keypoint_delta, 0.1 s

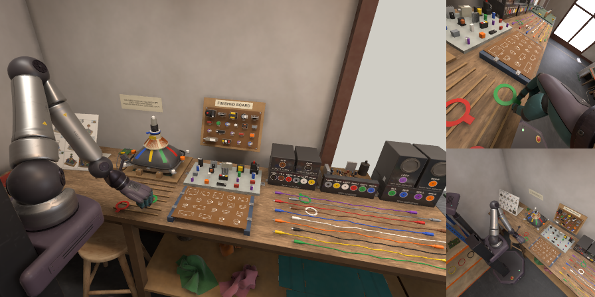R -291 648 737, 3 98 20, 99 0 -12, 3, tips 19 32 124, 16 56 125, 6 44 67, -10 40 59, -21 40 54. Base. Camera 708, 1 46 89, 100 -3 0

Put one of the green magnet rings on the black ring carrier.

R498436541498501498489501503t499511497i502492497m500500497r500501498l500501499 B500500500
